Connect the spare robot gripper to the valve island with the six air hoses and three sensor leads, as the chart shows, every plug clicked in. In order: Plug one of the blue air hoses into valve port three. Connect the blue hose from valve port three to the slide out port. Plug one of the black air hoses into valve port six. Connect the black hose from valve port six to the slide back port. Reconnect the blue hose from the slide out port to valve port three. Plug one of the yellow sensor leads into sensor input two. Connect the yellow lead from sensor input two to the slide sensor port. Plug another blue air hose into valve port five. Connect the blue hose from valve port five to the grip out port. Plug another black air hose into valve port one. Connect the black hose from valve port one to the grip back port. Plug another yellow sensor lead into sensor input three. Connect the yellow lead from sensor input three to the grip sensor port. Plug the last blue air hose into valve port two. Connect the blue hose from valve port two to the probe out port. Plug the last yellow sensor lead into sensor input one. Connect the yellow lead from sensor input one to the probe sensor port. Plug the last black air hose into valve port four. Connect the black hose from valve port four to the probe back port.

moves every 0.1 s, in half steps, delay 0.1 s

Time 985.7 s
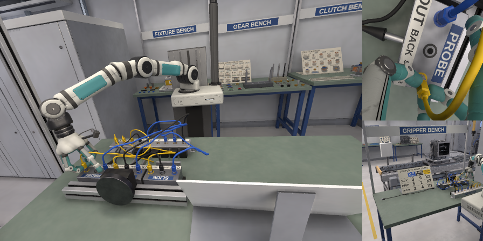C524 R395601379518598489430505429011t500486632i591470645m507511630r494512632l411471645e451519460

hold
R503504502
hold
R500504503
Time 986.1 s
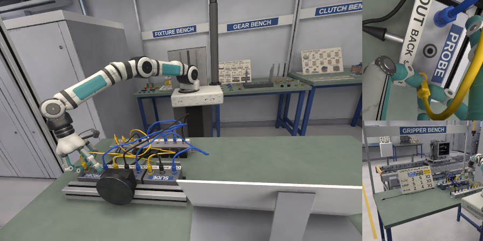C524 R395601379518598489430505429011t500486632i591470645m507511630r494511632l411471645e451519460

R503502502
hold
R502500501
R499498502
R500498503
